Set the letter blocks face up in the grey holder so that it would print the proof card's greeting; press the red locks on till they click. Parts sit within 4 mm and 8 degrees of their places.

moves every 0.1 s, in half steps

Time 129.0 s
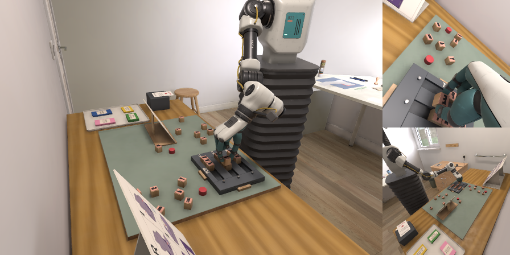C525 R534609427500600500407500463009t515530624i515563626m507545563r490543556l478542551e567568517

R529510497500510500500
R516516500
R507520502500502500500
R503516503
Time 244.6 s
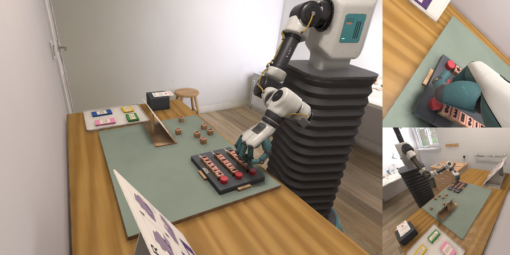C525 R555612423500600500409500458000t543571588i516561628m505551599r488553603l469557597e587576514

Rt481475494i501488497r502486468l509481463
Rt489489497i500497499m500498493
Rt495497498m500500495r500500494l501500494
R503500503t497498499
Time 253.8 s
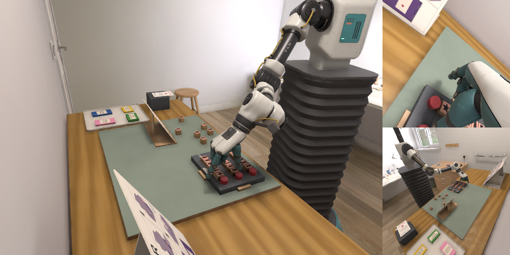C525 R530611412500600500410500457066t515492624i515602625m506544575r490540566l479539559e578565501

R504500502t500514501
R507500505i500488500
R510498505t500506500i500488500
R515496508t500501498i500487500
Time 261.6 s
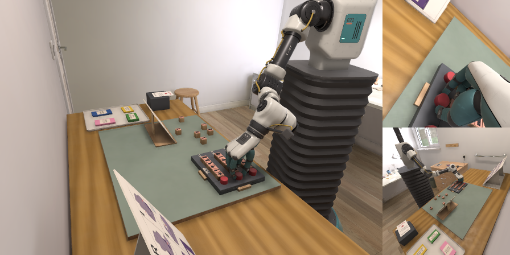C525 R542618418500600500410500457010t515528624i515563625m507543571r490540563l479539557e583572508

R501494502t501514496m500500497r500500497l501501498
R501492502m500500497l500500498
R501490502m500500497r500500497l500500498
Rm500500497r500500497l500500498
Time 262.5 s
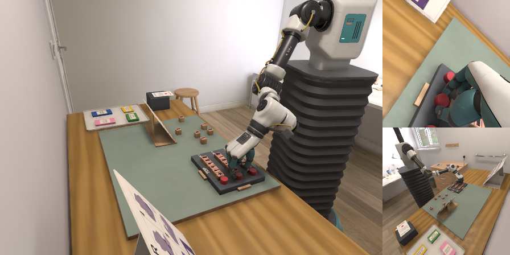C525 R542618418500600500410500457010t515528624i515563625m507544564r491541558l479541552e583572508

R501496502t500499500i500501500m500500502r500499501l500499501
Rt500497500i500503500
R501494502t500496500i500505500
R501484502
R501474502i500503500m500500502r500500502l500500502
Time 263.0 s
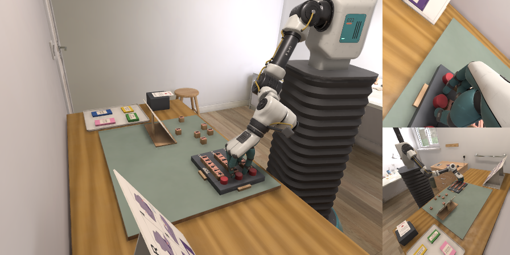C525 R542616418500600500410500457017t515524624i515568625m507544566r491540559l478540553e583572508

R497468500i500502500m500500505
R489468496m499500506r500500505
R475474490m499500505l500500502
R462484483t501500500
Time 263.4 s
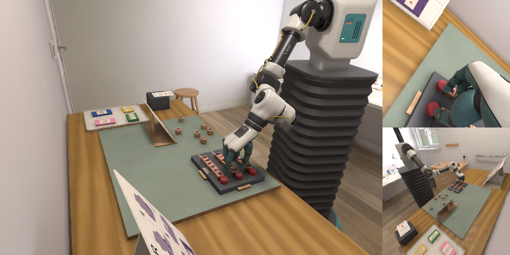C525 R539611416500600500410500457019t515523624i515570625m506543572r491539564l478540556e580570507

R455496478m500500502r499500502
R455500478l500500502
R469512485r500500502
R482520492r500501501
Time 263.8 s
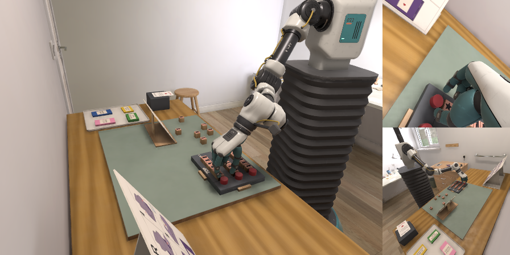C525 R531612412500600500410500457019t515523624i515570625m506543574r490539565l478540558e579566500

R494526500l501500501
R500522500l501500501
R503516503
R501506502
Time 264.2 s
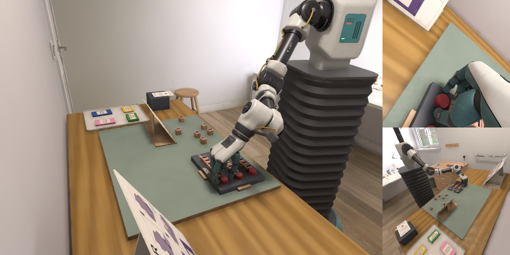C525 R530618412500600500410500457019t515523624i515570625m506543574r490540566l479540559e581566499

R501500502l500499501
hold
R503496503
Rt500505500i500495500
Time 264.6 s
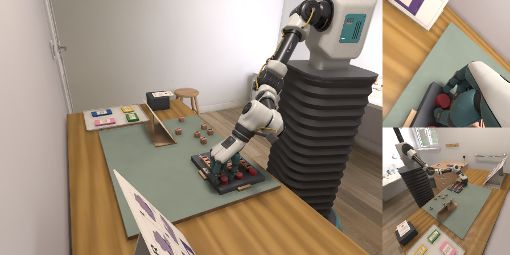C525 R530618412500600500410500457018t515523624i515570625m506543574r490540566l479539560e581566499

hold
Rt500505500i500495500
Rt499500500i500495500
Ri500495500
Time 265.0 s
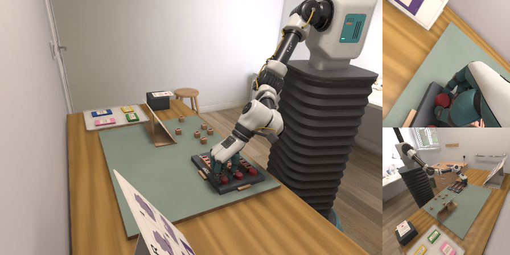C525 R530618412500600500410500457013t515526625i515565626m506543574r490540566l479539560e581566499

Ri500497500
Rt500507499i500496499
Rt501512497i501492497m500500498r500500497l501501498
Rt502516496i502488496m500500497
Rm500500497r500500497l501500497
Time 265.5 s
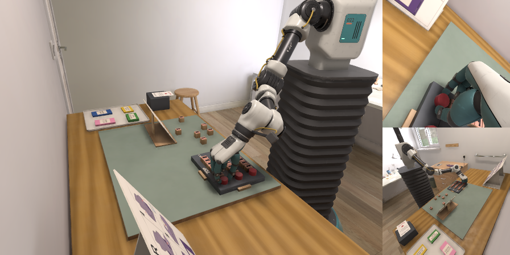C525 R530618412500600500410500457010t515528624i515563625m506543572r490540564l479540558e581566499

Rt501514496i502487496m500500497r500500497l500500498
R501492502m500500497l500500498
R501490502m500500497r500500497l500500498
hold
Rm500500497r500501497l501501498
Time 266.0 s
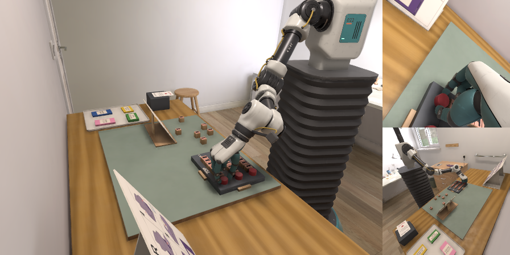C525 R530618412500600500410500457010t515528624i516563625m506543568r490540560l479540555e581566499

hold
Rm500500497r500501497l500501498
hold
Rt501507498i501494498m500500499r500500499
R501494502t500501500i501500500m500500501r500500501l501500501
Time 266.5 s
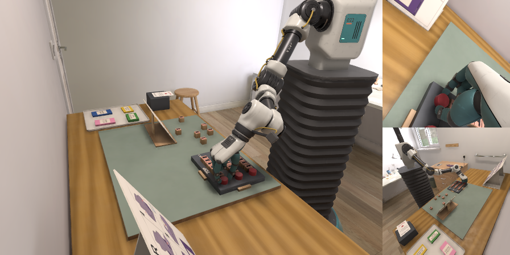C525 R530618412500600500410500457011t515528624i516563625m507543564r490541557l479541552e581566499

R501496502t500498500i500502500
Rt500496500i500504500
R503492503t500496500i499505500
R503484503
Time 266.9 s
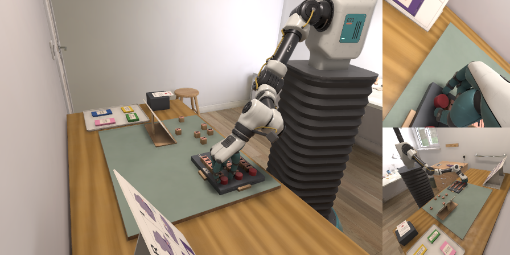C525 R530617412500600500410500457016t515524625i516567625m507543566r490541558l479541553e581566499

R503474503t500499500m500500504r500500502l500499502
R503466503t500501500i500501500m500500506r500500504l500499504
R505464509t500490500i500511500m500500506r500499503
R511464522t500486500i500515500m500500505l500499504
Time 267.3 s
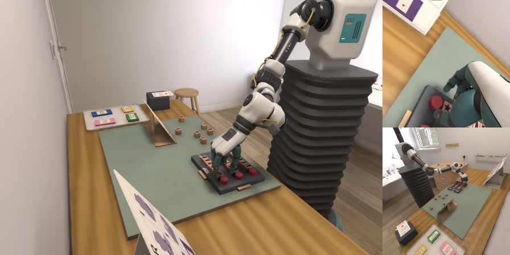C525 R530611413500600500410500457025t515519625i515575626m507543572r491540562l479540557e579565500

R521466540m500500502r499500502
R532468559m500500502r500500502l500500502
R541472576r500500502
R548474587r500500502
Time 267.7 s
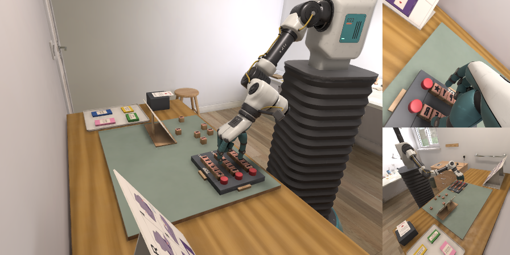C525 R535606423499600499410499457039t515509625i515584625m507543574r490540564l479539559e572567514

R552476595r500500502
R552476598
R550476592
R546478582
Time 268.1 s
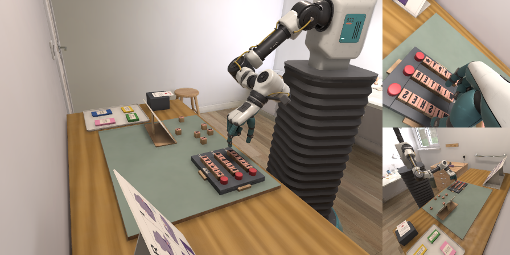C525 R546601444499600499410499457040t515509625i515584625m507543574r490540566l479539559e560560534

R539482567
R531486552
R524490537
R517494523
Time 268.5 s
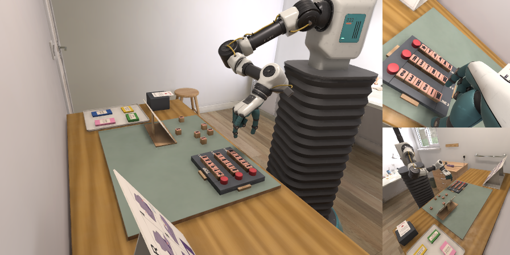C525 R552599454499600499410499457040t515509625i515584625m507543574r490540566l479539559e548544542

R511496509
hold
hold
hold
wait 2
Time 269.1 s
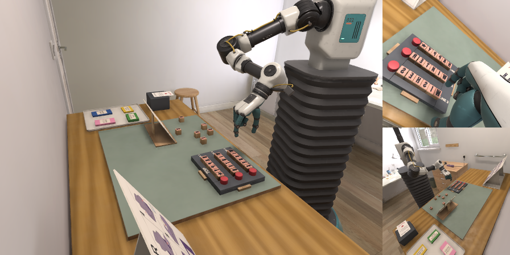C525 R553599455500600500410500457040t515509625i515584625m507543574r490540566l479539559e546540541

R503500497
R505500496
hold
R503498497
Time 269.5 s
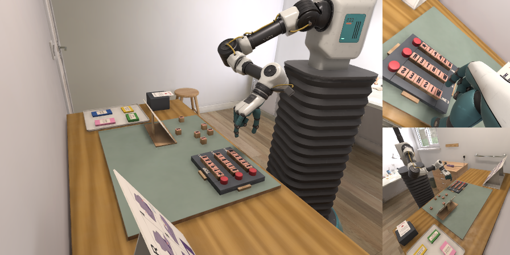C525 R553599455500600500410500457040t515509625i515584625m507543574r490540566l479539559e548543542

hold
hold
hold
hold
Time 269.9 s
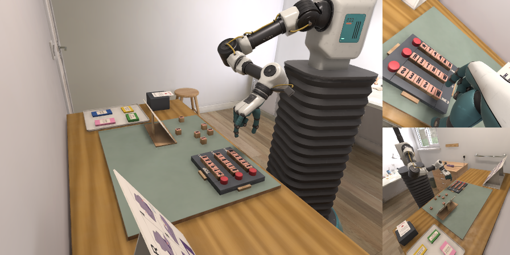C525 R553599455500600500410500457040t515509625i515584625m507543574r490540566l479539559e547542542

hold
hold
hold
hold
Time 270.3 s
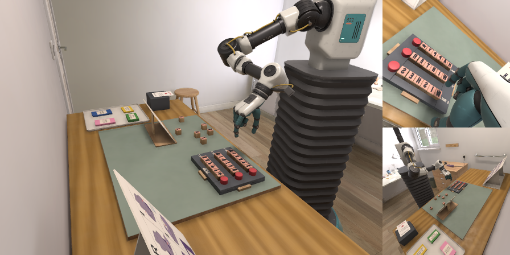C525 R553599455500600500410500457040t515509625i515584625m507543574r490540566l479539559e547542542

hold
hold
hold
hold
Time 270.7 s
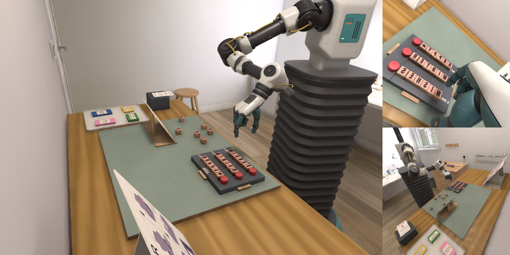C525 R553599455500600500410500457040t515509625i515584625m507543574r490540566l479539559e547542542

done
